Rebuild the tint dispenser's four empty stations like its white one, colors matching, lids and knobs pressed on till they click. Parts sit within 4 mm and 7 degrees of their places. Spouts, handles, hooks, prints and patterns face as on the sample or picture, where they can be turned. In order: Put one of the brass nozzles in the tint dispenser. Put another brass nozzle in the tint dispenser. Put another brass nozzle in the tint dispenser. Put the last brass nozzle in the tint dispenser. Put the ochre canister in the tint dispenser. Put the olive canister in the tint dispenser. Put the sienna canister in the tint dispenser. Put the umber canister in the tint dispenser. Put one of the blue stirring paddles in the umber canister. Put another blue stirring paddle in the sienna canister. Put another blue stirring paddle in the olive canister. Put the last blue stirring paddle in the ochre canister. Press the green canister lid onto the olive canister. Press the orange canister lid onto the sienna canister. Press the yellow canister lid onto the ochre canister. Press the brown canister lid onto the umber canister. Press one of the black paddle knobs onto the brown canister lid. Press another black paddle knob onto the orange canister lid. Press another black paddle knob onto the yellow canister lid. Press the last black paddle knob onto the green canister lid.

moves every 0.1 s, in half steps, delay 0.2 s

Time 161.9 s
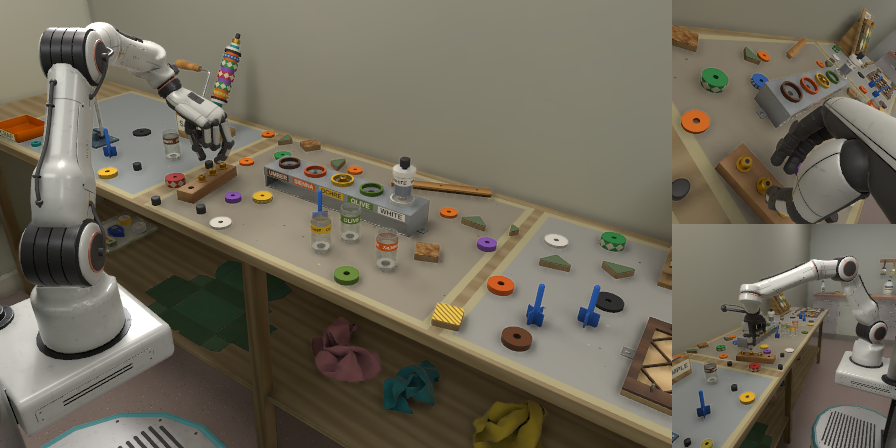C530 R413658614500600501598500481027t521543677i534590678m509591678r486557594l469555585e378567515

R500524497500500500500
R500516497
R499506498
hold
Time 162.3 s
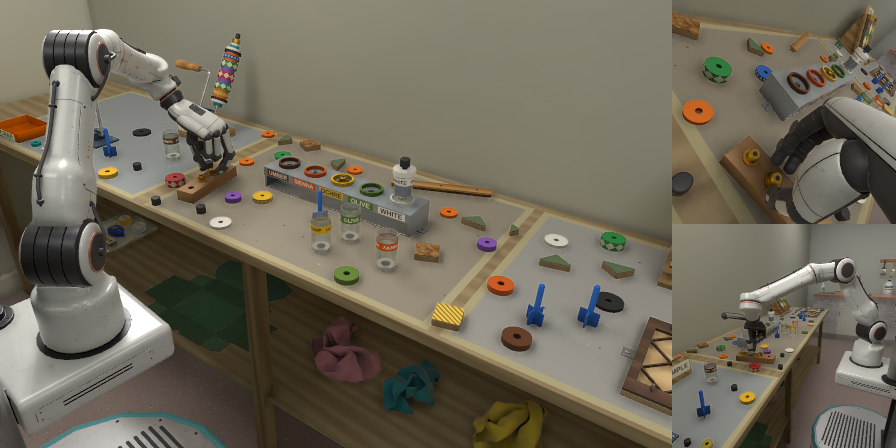C530 R414665614500600501598500481027t521543677i534590678m509591678r486557594l469555585e378568517

R500498497
hold
Rt500503500i500498500m500497500
Rt500506500i500496500m500495500
Rm500495500
Rt500505500i500496500m500495500
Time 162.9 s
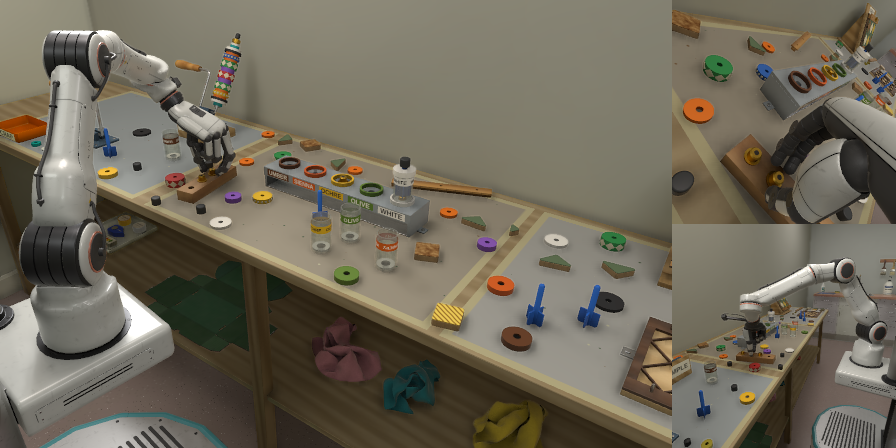C530 R414665614500600501598500481026t521543677i534590678m509590678r486557594l469555585e378569517

Rt500505500i500496500m500495500
Rt500505500i500496500m500495500
Rt500499500i500496500m500495500
Ri500496500m500500499
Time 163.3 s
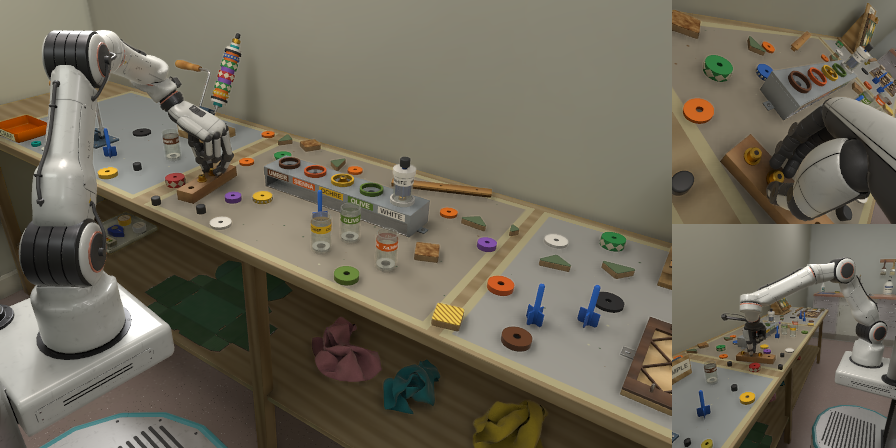C530 R414665614500600501598500481014t521549677i534585678m509583678r486557594l469555585e378569517

Rt500504499i499500500m500498499
Rt501511497i499499499m500498498r500500498l501500498
Rt501515496i499498498m500495498r500500496l501501496
Rt501511497r500500496
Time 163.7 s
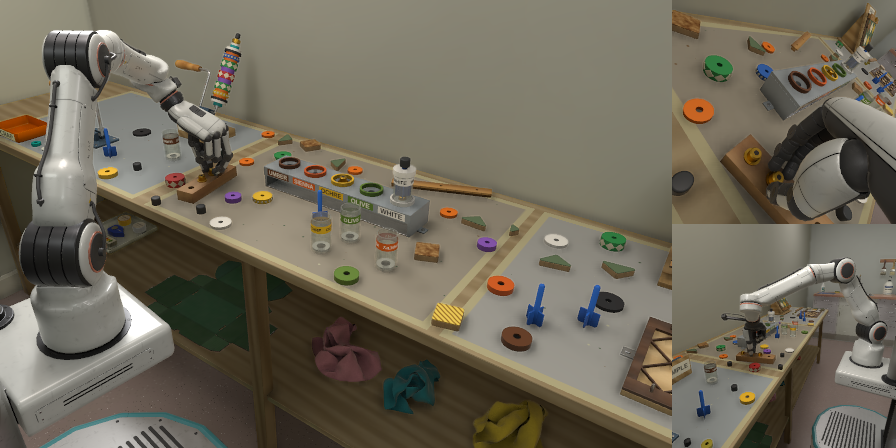C530 R414665614500600501598500481012t521548677i534581678m509581678r486557594l469555585e378569517

Rm500496499r500500496l501501496
Ri499496499r500500496l501501496
Rr500500496
Rr499501496l500501497
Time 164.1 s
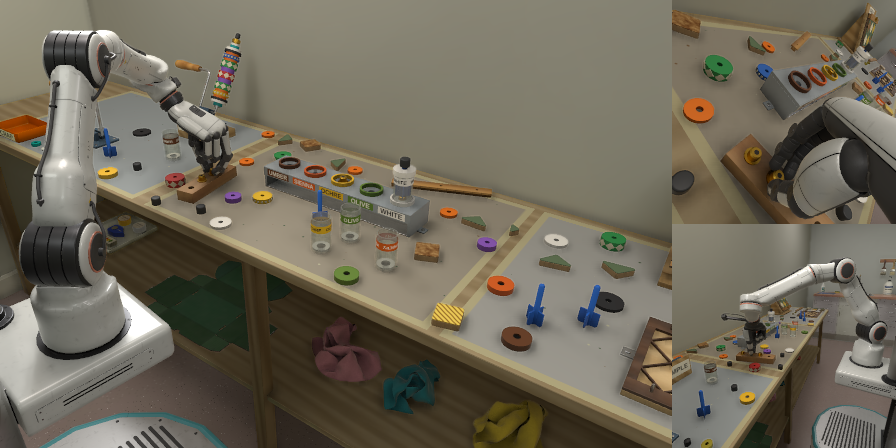C530 R413665614500600501598500481009t522552677i534583677m509581678r486557589l470556580e378569517

Rr499501496l500501497
R500496497
R500480497r500501496l500501497
R502462499
